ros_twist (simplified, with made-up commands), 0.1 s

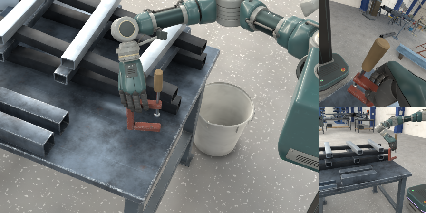R 499 -61 839, -22 -7 -97, -43 90 3, 17, tips 17 30 124, 21 63 125, 3 62 125, -12 60 121, -27 60 110. Camera 158 906 1923, 20 -66 -73, -92 -37 9

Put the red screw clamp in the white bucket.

twist: {linear: {x: -0.180, y: -0.044, z: 0.047}, angular: {x: -0.06, y: 0.22, z: -0.66}}
gripper: {position: 0.002}
thumb: {thumb_x: 0.000, thumb_y: 0.000, thumb_z: 0.000}
index: {index_x: 0.000, index_y: 0.000, index_z: 0.000}
middle: {middle_x: 0.000, middle_y: 0.000, middle_z: 0.000}
ring: {ring_x: 0.000, ring_y: 0.000, ring_z: 0.000}
little: {little_x: 0.000, little_y: 0.000, little_z: 0.000}
